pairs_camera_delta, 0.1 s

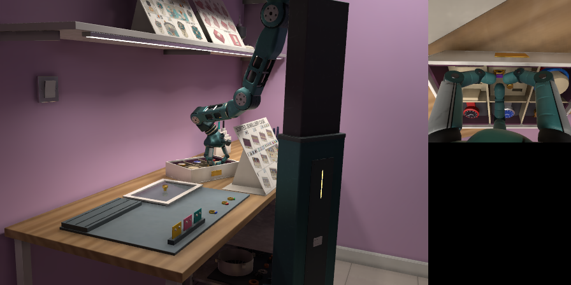R 0 108 1897, -2 99 15, -98 1 -20, 11, tips 0 -16 137, 13 8 137, -9 5 134. Base. Camera 489, 2 -98 -17

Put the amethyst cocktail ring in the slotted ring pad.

position x=+0 y=+0 z=+0 rotation rx=+0.1 ry=+0.0 rz=+0.0 grip=-11 thumb thumb_x=+0 thumb_y=+3 thumb_z=-3 index index_x=-6 index_y=-1 index_z=-3 middle middle_x=+0 middle_y=+0 middle_z=+0 | base forward=+0 left=+0 turn_left=+0.0
